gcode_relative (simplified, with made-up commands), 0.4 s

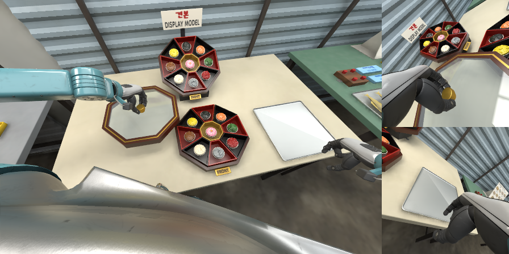R 408 -389 85, 1 0 -100, 100 5 1, 29, tips 15 16 125, 15 77 126, 7 44 74. L 414 322 111, 0 0 -100, -100 0 0, 25, tips 15 -26 124, 22 -67 126, 3 -65 125. Base. Head 17 57. Camera 125 20 528, 52 15 -84, 28 -96 0

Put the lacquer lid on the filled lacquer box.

T1 G91 G1 X0.0 Y0.0 Z0.0 A0.0 B0.0 C0.0 S28.4
T2 G91 G1 X-19.4 Y-91.9 Z-1.9 A0.1 B0.3 C0.0 S10.2
